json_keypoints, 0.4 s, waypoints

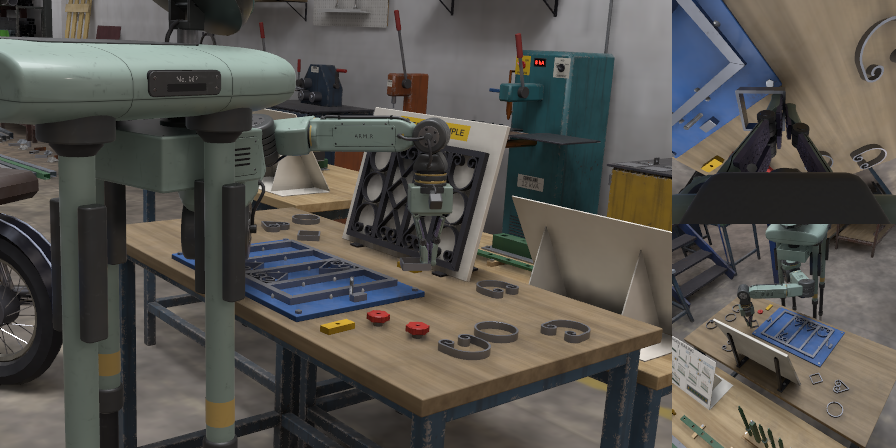R 686 -129 928, 0 -5 -100, 65 -76 4, 3. Base. Camera -737 -1017 1359, 76 61 -22, 63 -78 4
{"arm": {"points": [686.2, -123.1, 1047.7, 678.3, -120.6, 927.5, 693.3, -137.9, 928.3]}, "base": [0.0, 0.0, 0.000]}

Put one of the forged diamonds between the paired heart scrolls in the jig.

{"arm": {"points": [638.3, 20.4, 1047.1, 630.2, 19.2, 926.9, 641.5, 2.8, 928.0]}}
